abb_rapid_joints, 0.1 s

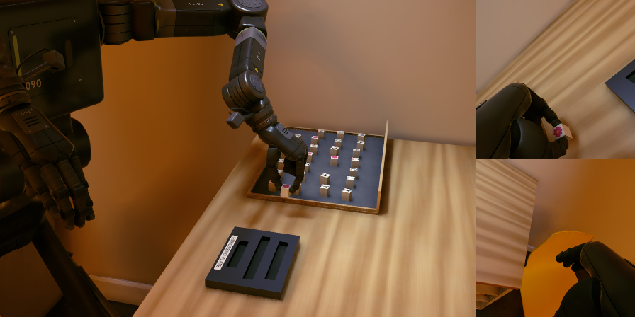R joints 81 68 -66 131 -116 86 -119, 413 -251 245, 0 0 -100, 100 0 0, 96, tips 15 -12 123, 21 106 124, 4 106 125, -13 107 122, -28 104 102. L joints 89 59 -110 116 39 -66 90, 470 272 73, -1 0 -100, -96 -27 1, 5, tips 15 -33 124, 16 -60 125, 7 -45 63, -10 -43 56, -22 -42 51. Torso joints 307. Base. Camera 1027 -663 619, -54 74 -41, 81 59 0
T_ROB_R: MoveAbsJ [80.9,67.7,-65.6,131.4,-116.2,85.8,-119.2], vmax, fine, tool0;
T_ROB_R: g_MoveTo 96.0;
T_ROB_R: Set_thumb [15.0,-12.0,123.1];
T_ROB_R: Set_index [21.1,105.6,124.2];
T_ROB_R: Set_middle [4.0,106.3,125.3];
T_ROB_R: Set_ring [-12.5,106.7,121.6];
T_ROB_R: Set_little [-28.2,104.4,102.2];
T_ROB_L: MoveAbsJ [89.0,58.7,-109.6,116.1,39.5,-66.4,90.1], vmax, fine, tool0;
T_ROB_L: g_MoveTo 5.0;
T_ROB_L: Set_thumb [14.9,-32.7,123.6];
T_ROB_L: Set_index [15.8,-60.3,124.9];
T_ROB_L: Set_middle [6.6,-45.1,62.9];
T_ROB_L: Set_ring [-10.4,-43.0,55.7];
T_ROB_L: Set_little [-21.9,-42.0,50.7];
Set_torso [306.6];
Set_base [0.0,0.0,0.0];

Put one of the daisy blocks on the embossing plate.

T_ROB_R: MoveAbsJ [80.8,67.7,-65.7,131.3,-116.2,85.7,-119.2], vmax, fine, tool0;
T_ROB_L: MoveAbsJ [88.5,47.2,-108.6,110.1,40.3,-70.8,96.3], vmax, fine, tool0;
T_ROB_L: g_MoveTo 0.0;
T_ROB_L: Set_thumb [16.1,-45.3,119.4];
T_ROB_L: Set_index [17.4,-48.3,120.4];
T_ROB_L: Set_middle [6.6,-45.1,62.8];
T_ROB_L: Set_ring [-10.7,-43.4,55.6];
T_ROB_L: Set_little [-21.1,-41.2,51.3];
Set_base [0.1,-0.3,0.0];
